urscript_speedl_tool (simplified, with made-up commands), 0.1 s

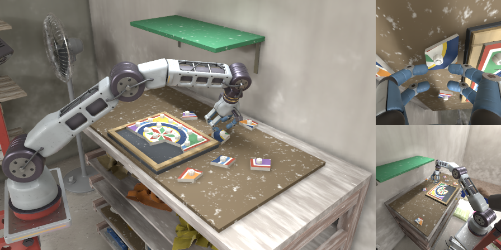R 126 654 1232, -19 93 32, -87 -1 -50, 35, tips 18 -25 130, 18 25 131, -18 25 130, -18 -25 130. Base. Camera 712, 0 47 88, 100 0 0

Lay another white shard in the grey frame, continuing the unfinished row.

speedl(in_tool([0.015, -0.003, 0.048, 0.00, 0.00, 0.00]), a=5)
rq_move(197)
set_thumb([0.000, 0.025, 0.000])
set_index([0.000, -0.024, 0.000])
set_middle([0.000, -0.026, 0.000])
set_ring([0.000, 0.034, -0.002])
set_base([0.000, 0.000, 0.00])
